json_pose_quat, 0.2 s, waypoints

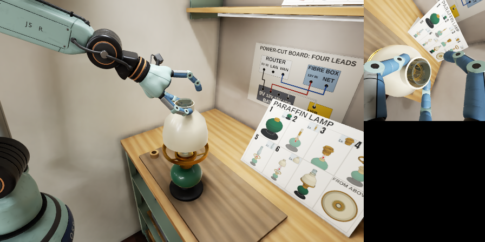R 480 -36 371, 77 -5 -64, 24 -90 36, 66, tips 0 -38 147, 41 24 147, -30 23 147. Camera 266 -525 613, 32 80 -50, 92 -39 -2
{"arm": {"position": [0.480, -0.036, 0.371], "rotation": [0.115, 0.885, 0.191, 0.408], "gripper": 0.066, "thumb": [0.000, -0.038, 0.147], "index": [0.041, 0.024, 0.147], "middle": [-0.030, 0.023, 0.147]}}

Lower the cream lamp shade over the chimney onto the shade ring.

{"arm": {"position": [0.479, -0.037, 0.356], "rotation": [0.115, 0.886, 0.191, 0.406], "gripper": 0.051, "thumb": [0.000, -0.028, 0.144], "middle": [-0.021, 0.012, 0.144]}}
